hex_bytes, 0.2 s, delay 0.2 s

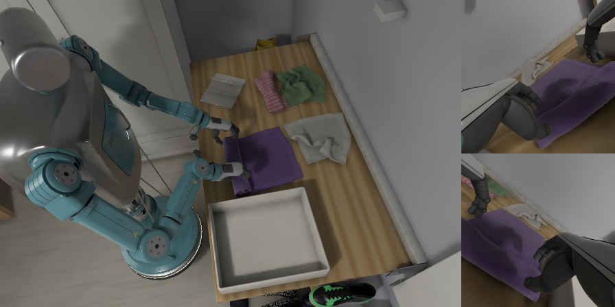R -87 1055 573, 10 98 14, 98 -13 17, 41, tips 15 19 124, 21 75 126, 4 75 125. L -124 1056 746, 14 99 -9, -97 12 -20, 41, tips 15 -19 124, 21 -75 125, 4 -75 125. Base. Camera 1915, -9 84 54, 99 11 0

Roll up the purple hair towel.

7F07BC86E7347F67F59A78008008008008008008008008007E28408748D47EC8089E08017F6800800800800800800800800800800
